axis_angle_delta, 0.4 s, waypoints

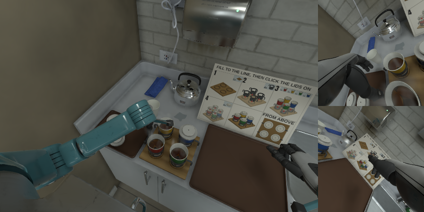R 408 -228 203, 25 5 -97, 95 20 26, 0, tips 65 95 80, 23 80 105, 4 84 111. L 429 238 139, 1 0 -100, -87 -50 -1, 70, tips 15 -4 124, 24 -89 125, 6 -90 125. Base. Head 25 47. Camera 91 34 676, 62 29 -73, 42 -91 0

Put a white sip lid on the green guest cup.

right position: 0.0 0.0 0.0; rotation: -0.84 0.26 -0.47 0.1; thumb: 0.0 0.0 0.0; index: 0.0 0.0 0.0; middle: 0.0 0.0 0.0
left position: -5.3 13.4 -3.5; rotation: 0.03 0.03 1.00 8.6; gripper: 7.2; thumb: 0.0 0.1 0.0; index: 0.0 -0.1 0.0; middle: 0.0 -0.1 0.0
base: 0.0 0.0 0.0
